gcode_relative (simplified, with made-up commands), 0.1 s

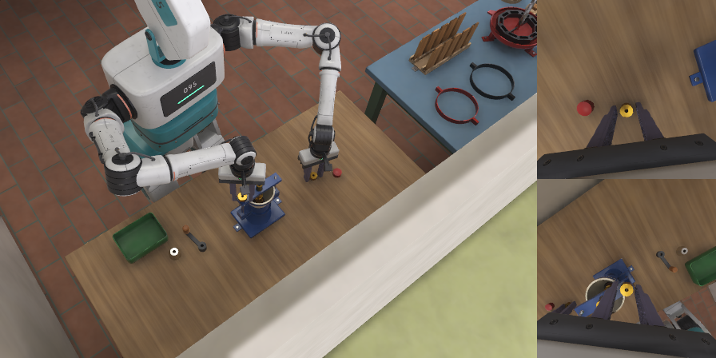R 433 -60 208, 0 0 -100, -73 -69 0, 39. L 473 251 14, 0 0 -100, -39 -92 0, 43. Base. Camera 942 -532 1546, -32 37 -87, 70 71 4

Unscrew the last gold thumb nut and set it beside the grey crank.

T1 G91 G1 X0.0 Y0.0 Z0.0 A0.0 B0.0 C-12.0 S39.0
